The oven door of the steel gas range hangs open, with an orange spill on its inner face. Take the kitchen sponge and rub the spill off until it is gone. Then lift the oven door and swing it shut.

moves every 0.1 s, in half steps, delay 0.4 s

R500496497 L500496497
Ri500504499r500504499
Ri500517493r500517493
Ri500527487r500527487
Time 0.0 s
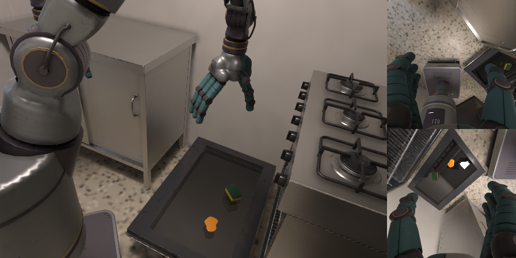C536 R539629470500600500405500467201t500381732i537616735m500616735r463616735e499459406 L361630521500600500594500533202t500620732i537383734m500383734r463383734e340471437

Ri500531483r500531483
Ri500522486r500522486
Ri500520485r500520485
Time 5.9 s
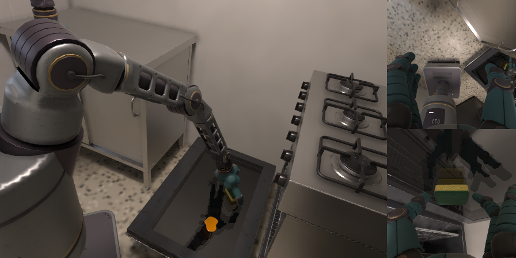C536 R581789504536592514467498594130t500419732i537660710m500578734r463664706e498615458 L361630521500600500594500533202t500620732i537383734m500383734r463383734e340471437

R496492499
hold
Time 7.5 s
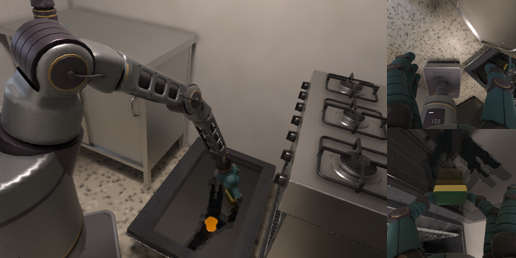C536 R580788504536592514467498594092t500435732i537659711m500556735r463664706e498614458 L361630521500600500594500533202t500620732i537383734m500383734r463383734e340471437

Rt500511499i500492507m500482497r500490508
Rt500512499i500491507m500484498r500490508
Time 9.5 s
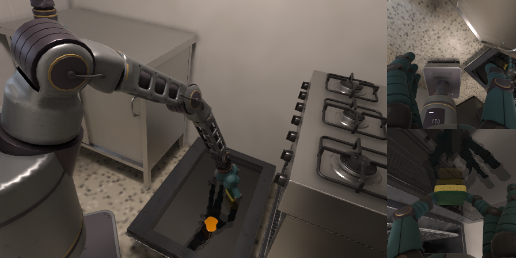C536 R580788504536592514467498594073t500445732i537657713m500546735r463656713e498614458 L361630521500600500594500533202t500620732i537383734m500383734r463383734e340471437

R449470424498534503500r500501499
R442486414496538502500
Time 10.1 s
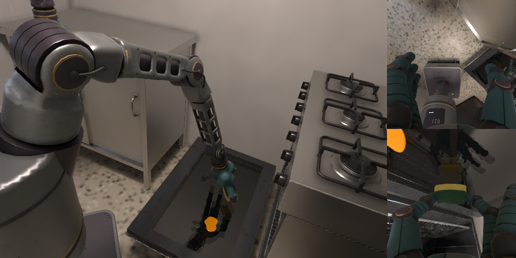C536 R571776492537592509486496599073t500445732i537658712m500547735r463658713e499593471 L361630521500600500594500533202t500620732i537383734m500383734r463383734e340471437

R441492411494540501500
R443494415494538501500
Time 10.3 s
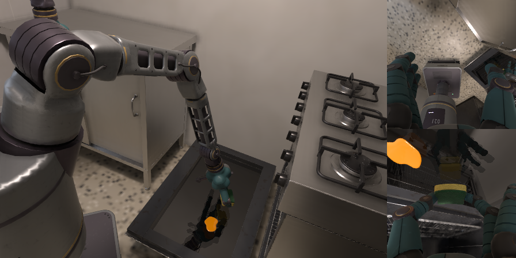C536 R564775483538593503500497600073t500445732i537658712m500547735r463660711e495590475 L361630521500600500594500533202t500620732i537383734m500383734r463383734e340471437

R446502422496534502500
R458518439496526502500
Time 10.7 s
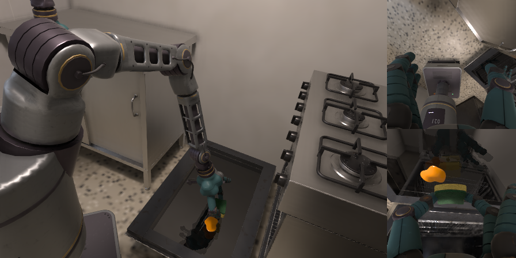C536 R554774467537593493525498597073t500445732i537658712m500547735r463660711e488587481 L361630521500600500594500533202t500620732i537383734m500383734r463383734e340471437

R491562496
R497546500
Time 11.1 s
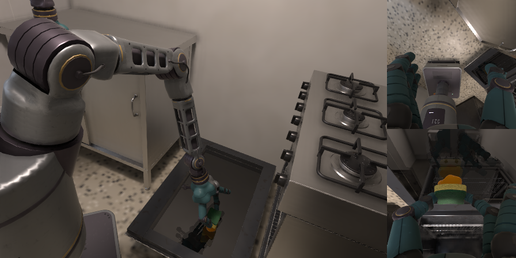C536 R544780454534593484543499590073t500445732i537658712m500547735r463660711e484592481 L361630521500600500594500533202t500620732i537383734m500383734r463383734e340471437

hold
hold
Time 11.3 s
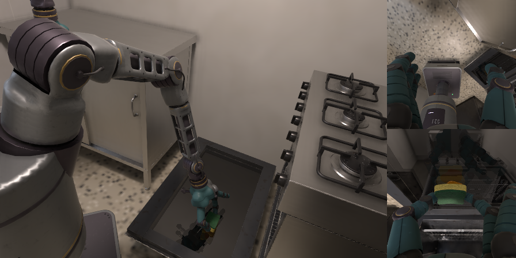C536 R544787454533593483544500590073t500445732i537658712m500547735r463660711e480600480 L361630521500600500594500533202t500620732i537383734m500383734r463383734e340471437

hold
hold
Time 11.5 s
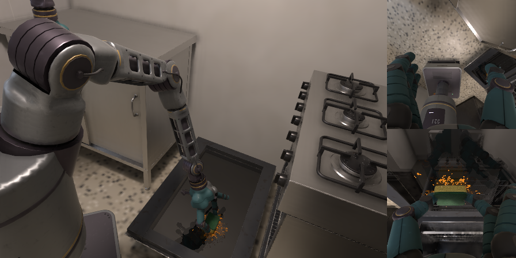C536 R544789454534593483544500590073t500445732i537658712m500547735r463660711e478603479 L361630521500600500594500533202t500620732i537383734m500383734r463383734e340471437

hold
hold
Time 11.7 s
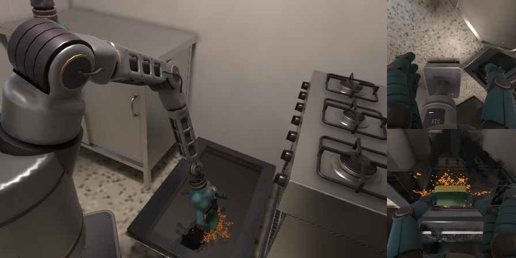C536 R544789454534593484544500590073t500445732i537658712m500547735r463660711e478603479 L361630521500600500594500533202t500620732i537383734m500383734r463383734e340471437

hold
hold
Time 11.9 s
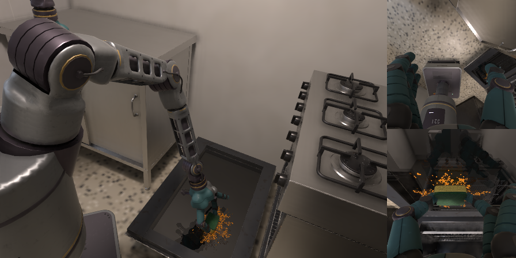C536 R544789454534593484544500590073t500445732i537658712m500547735r463660711e478603479 L361630521500600500594500533202t500620732i537383734m500383734r463383734e340471437

hold
R474496481
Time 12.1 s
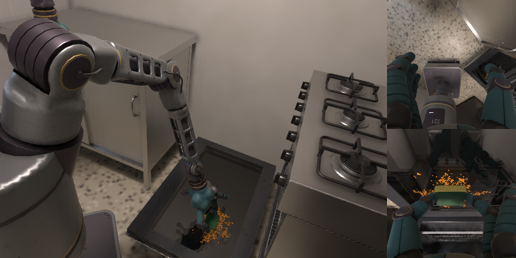C536 R544789454534593484544500590073t500445732i537658712m500547735r463660711e478603479 L361630521500600500594500533202t500620732i537383734m500383734r463383734e340471437

R446496465e500492503
R424498458e495492506
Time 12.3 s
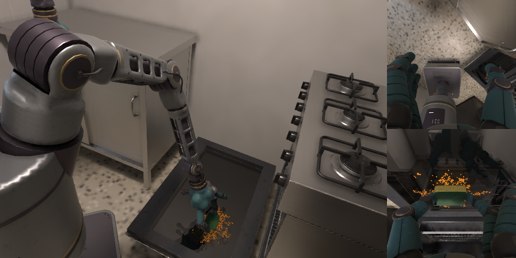C536 R544789454534593484544500590073t500445732i537658712m500547735r463660711e478603479 L361630521500600500594500533202t500620732i537383734m500383734r463383734e340471437

R420498460
R431498459
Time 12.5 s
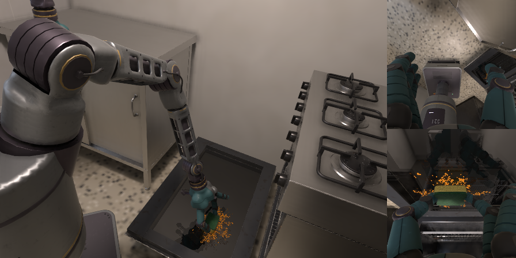C536 R544789454534593484544500590073t500445732i537658712m500547735r463660711e478603479 L361630521500600500594500533202t500620732i537383734m500383734r463383734e340471437

R454496455
R486498452
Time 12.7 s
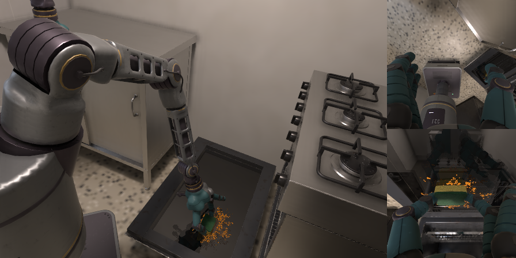C536 R537788450534593484543499590074t500445732i537658712m500547735r463660711e479602480 L361630521500600500594500533202t500620732i537383734m500383734r463383734e340471437

R514500451
R549500454
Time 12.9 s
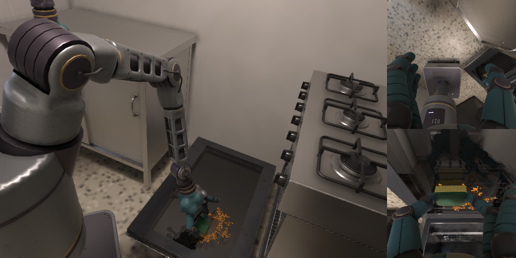C536 R529788446534593485543499590074t500445732i537658712m500547735r463660711e478601480 L361630521500600500594500533202t500620732i537383734m500383734r463383734e340471437

R573500462
R591500478
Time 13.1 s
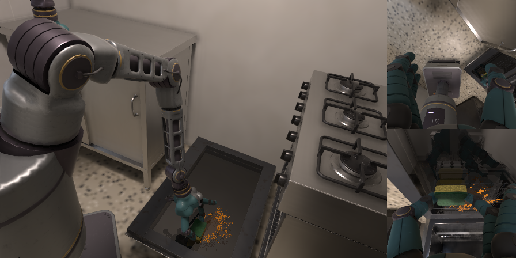C536 R525788441535592484543499590074t500445732i537658712m500547735r463660711e479600480 L361630521500600500594500533202t500620732i537383734m500383734r463383734e340471437

R598500493
R599500511
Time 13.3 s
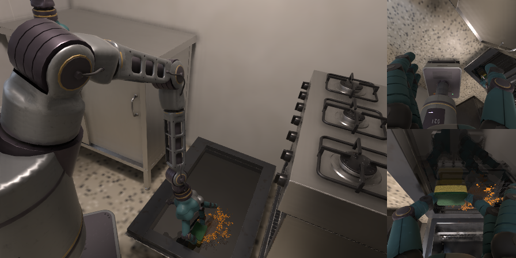C536 R528789437535592484543499590074t500445732i537658712m500547735r463660711e482601478 L361630521500600500594500533202t500620732i537383734m500383734r463383734e340471437

R593500522
R579498531
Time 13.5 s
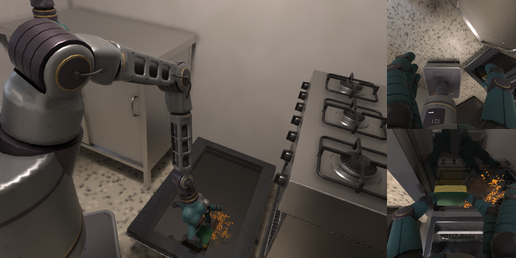C536 R536789434534592484543500590074t500445732i537658712m500547735r463660711e488601475 L361630521500600500594500533202t500620732i537383734m500383734r463383734e340471437

R561498535
R531496538
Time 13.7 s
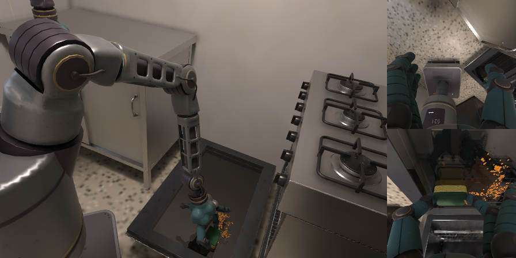C536 R546789433534593483544500590073t500445732i537658712m500547735r463660711e493602471 L361630521500600500594500533202t500620732i537383734m500383734r463383734e340471437

R504496538
R476496539
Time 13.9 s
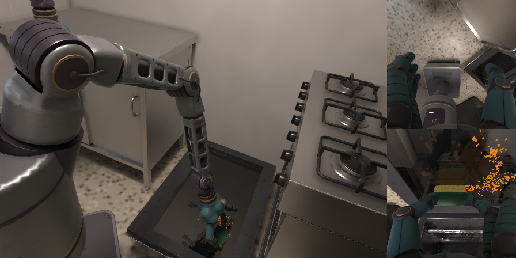C536 R554790436533593483544500590073t500445732i537658712m500546735r463660711e496603468 L361630521500600500594500533202t500620732i537383734m500383734r463383734e340471437

R457496540
R460496540
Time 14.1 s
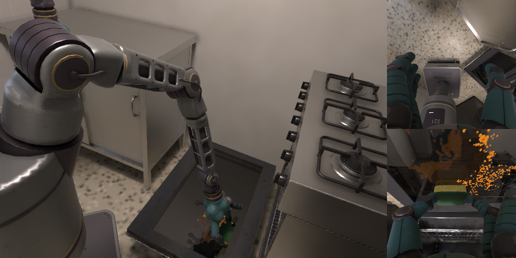C536 R562790440533593483544501590073t500445732i537658712m500546735r463660711e496604467 L361630521500600500594500533202t500620732i537383734m500383734r463383734e340471437

R480496540
R512498537
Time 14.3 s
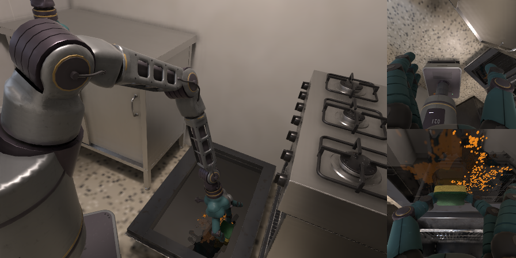C536 R561789444533593484544500590073t500445732i537658712m500547735r463660711e495604468 L361630521500600500594500533202t500620732i537383734m500383734r463383734e340471437

R538498536
R560496533 L500496497
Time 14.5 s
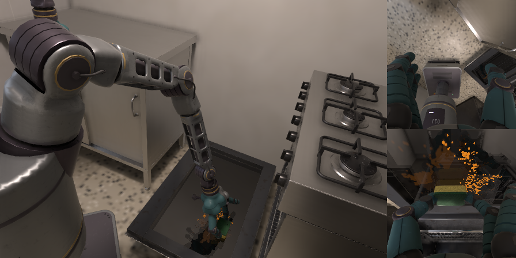C536 R556789448533593484544500590073t500445732i537658712m500547735r463660711e490604471 L361630521500600500594500533202t500620732i537383734m500383734r463383734e340471437

R566498529500500500500
R552498534
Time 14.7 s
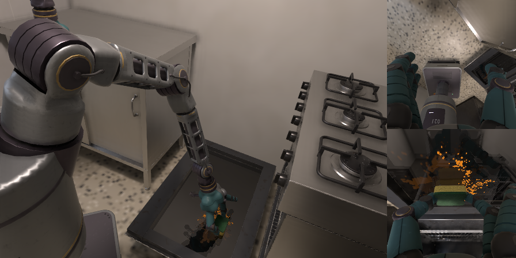C536 R555789452534593484544500590073t500445732i537658712m500547735r463660711e486605474 L361630521500600500594500533202t500620732i537383734m500383734r463383734e340471437

R528496546
R497496558
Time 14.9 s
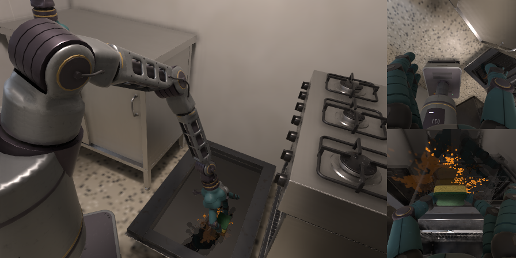C536 R560789456534593483544500590073t500445732i537658712m500547735r463660711e484607474 L361630521500600500594500533202t500620732i537383734m500383734r463383734e340471437

R472494564e450520517 L498496499
R453494552502498497500e441512526 L497496498
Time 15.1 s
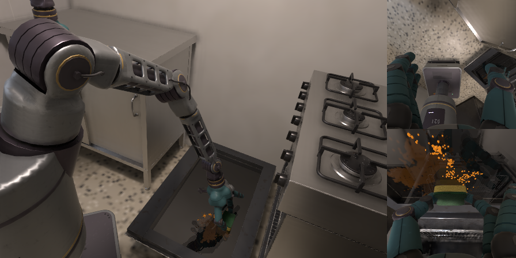C536 R567790459533593482544501590073t500445732i537658712m500546735r463660711e485610471 L361630521500600500594500533202t500620732i537383734m500383734r463383734e340471437

R440496533
R432496501
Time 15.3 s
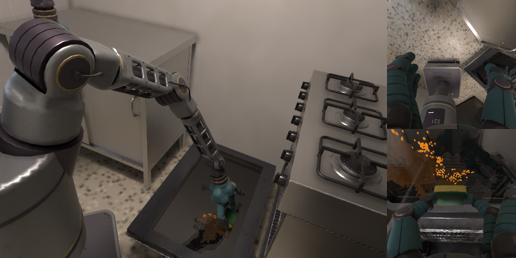C536 R569789464532593483544501590073t500445732i537658712m500546735r463660711e485612470 L361630521500600500594500533202t500620732i537383734m500383734r463383734e340471437

R424496478 L500496497
R417494461
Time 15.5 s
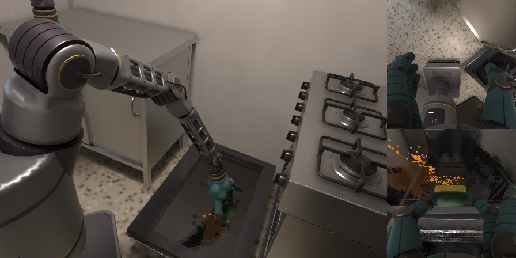C536 R566789471532593483544501590073t500445732i537658712m500546735r463660711e481613472 L361630521500600500594500533202t500620732i537383734m500383734r463383734e340471437

R410494457
R404496461
